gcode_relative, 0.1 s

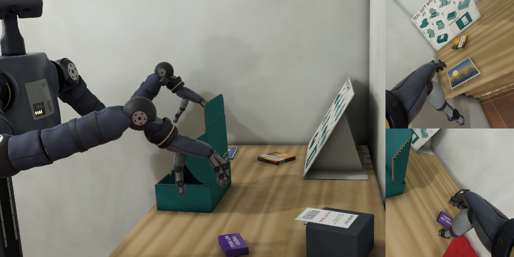R 691 -304 138, 11 6 -99, 89 45 12, 76, tips 15 1 125, 21 92 125, 4 92 125, -12 93 122, -28 94 108. L 481 463 128, 2 0 -100, -100 -9 -2, 96, tips 15 28 114, 21 -121 114, 4 -121 116, -13 -122 112, -28 -118 91. Base. Camera 975 -1390 510, -26 94 -21, 97 25 -6

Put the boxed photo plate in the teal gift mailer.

T1 G91 G1 X0.0 Y0.0 Z0.0 A0.0 B0.0 C0.0 S75.8
M100 (base) 9.7 0.0 -0.5
